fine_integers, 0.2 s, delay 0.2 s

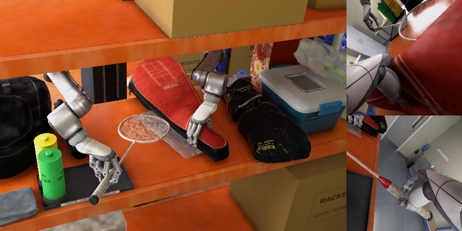R 754 -655 121, 25 -11 -96, 81 57 14, 19, tips 17 41 134, 25 76 136, 6 76 135, -11 46 60. L 729 -152 30, 21 5 -98, -3 100 5, 91, tips 11 -2 134, 24 -108 132, 6 -112 131, -11 -120 128. Base. Camera 1613 -1272 1064, -57 61 -55, 70 71 5
75423,-65503,12062,13356,25336,238,1898,1695,4062,13372,2467,7593,13557,617,7566,13503,-1067,4644,5993,72881,-15246,2990,-350,29247,709,9133,1064,-231,13435,2434,-10770,13248,620,-11198,13074,-1095,-12027,12778,0,0,0

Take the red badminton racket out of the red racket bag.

74047,-63455,13968,13140,26368,1312,388,2495,8362,10772,2298,5198,12757,568,5470,12711,-1063,4563,6059,72498,-14091,2003,426,29309,-47,3352,1193,-3370,13208,2380,-8292,13565,626,-9147,13447,-1091,-10415,13101,-3,-4,7
